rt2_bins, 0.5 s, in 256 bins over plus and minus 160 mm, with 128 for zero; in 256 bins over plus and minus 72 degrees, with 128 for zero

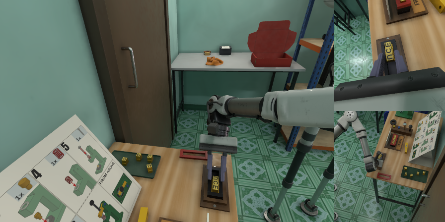R 671 27 43, 30 65 -70, 91 -42 0, 26. Base. Camera 863 359 491, -15 -85 -50, -98 20 -6

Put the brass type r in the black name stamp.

0 149 115 168 124 132 114 195 128 128 128
